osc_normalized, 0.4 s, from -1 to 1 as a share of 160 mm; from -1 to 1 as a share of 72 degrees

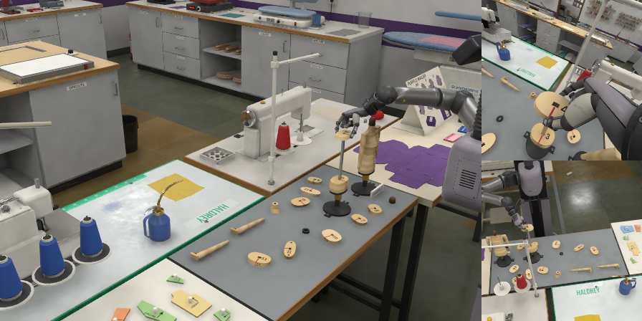R 536 -61 1083, 1 52 -86, 100 -2 0, 32, tips 13 8 104, 13 67 105, 5 38 53, -8 35 47. Base. Camera -324 1479 1795, 60 -67 -43, -75 -66 0

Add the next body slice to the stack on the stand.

[0.001, 0.001, -0.062, 0.000, 0.000, 0.000, 0.59, 0.000, 0.000, 0.000, 0.000, 0.000, 0.000, 0.000, 0.000, 0.000, 0.000, 0.000, 0.000, 0.000, 0.000, 0.000]
